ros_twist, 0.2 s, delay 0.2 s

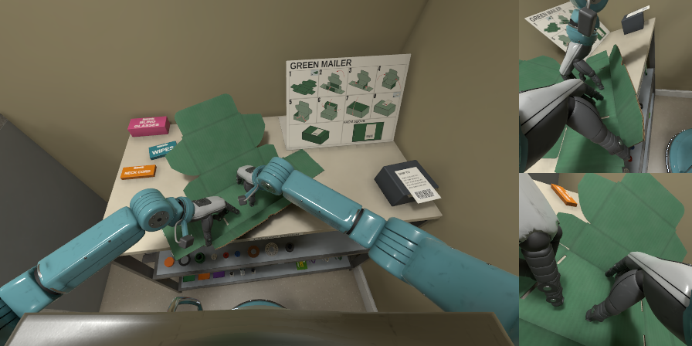R 476 45 17, -8 12 -99, 89 46 -1, 52, tips 14 2 126, 15 95 127, 6 43 69. L 356 102 32, -18 -22 -96, -79 61 1, 72, tips 15 13 123, 15 -106 124, 6 -44 74. Base. Head 0 54. Camera 117 0 623, 58 0 -81, 0 -100 0

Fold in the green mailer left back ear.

right_twist: {linear: {x: 0.000, y: 0.000, z: 0.000}, angular: {x: 0.00, y: 0.00, z: 0.00}}
right_gripper: {position: 0.032}
right_thumb: {thumb_x: 0.004, thumb_y: 0.038, thumb_z: 0.003}
right_index: {index_x: 0.005, index_y: -0.040, index_z: 0.006}
right_middle: {middle_x: 0.000, middle_y: 0.000, middle_z: -0.010}
left_twist: {linear: {x: -0.013, y: 0.082, z: 0.008}, angular: {x: 0.42, y: -0.41, z: -0.36}}
left_gripper: {position: 0.071}
left_thumb: {thumb_x: 0.000, thumb_y: 0.000, thumb_z: 0.000}
left_index: {index_x: 0.000, index_y: 0.000, index_z: 0.000}
left_middle: {middle_x: 0.000, middle_y: 0.000, middle_z: 0.000}
cmd_vel: {linear: {x: 0.000, y: 0.000}, angular: {z: 0.00}}
head: {pan: 0.00, tilt: 0.00}
